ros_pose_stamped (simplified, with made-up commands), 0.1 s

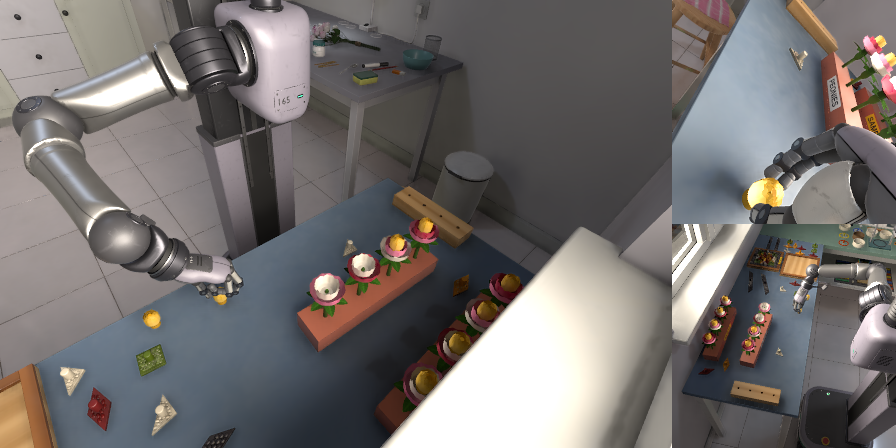R 349 -331 32, 0 0 -100, 45 89 0, 20, tips 12 21 104, 20 52 106, 5 54 105, -8 34 55. Base. Camera 723 -423 549, -51 50 -70, 66 75 6
pose: {position: {x: 0.3485, y: -0.3312, z: 0.0319}, orientation: {x: 0.229, y: 0.973, z: 0.001, w: 0.001}}
gripper: {position: 0.0201}
thumb: {thumb_x: 0.0122, thumb_y: 0.0205, thumb_z: 0.1044}
index: {index_x: 0.0202, index_y: 0.0524, index_z: 0.1056}
middle: {middle_x: 0.0054, middle_y: 0.0540, middle_z: 0.1053}
ring: {ring_x: -0.0080, ring_y: 0.0338, ring_z: 0.0551}
base: {forward: 0.0000, left: 0.0000, turn_left: 0.000}

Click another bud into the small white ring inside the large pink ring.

pose: {position: {x: 0.3526, y: -0.3289, z: 0.0590}, orientation: {x: 0.229, y: 0.973, z: 0.001, w: 0.001}}
gripper: {position: 0.0043}
thumb: {thumb_x: 0.0133, thumb_y: 0.0261, thumb_z: 0.1034}
index: {index_x: 0.0202, index_y: 0.0518, index_z: 0.1045}
middle: {middle_x: 0.0057, middle_y: 0.0517, middle_z: 0.1044}
ring: {ring_x: -0.0081, ring_y: 0.0337, ring_z: 0.0541}
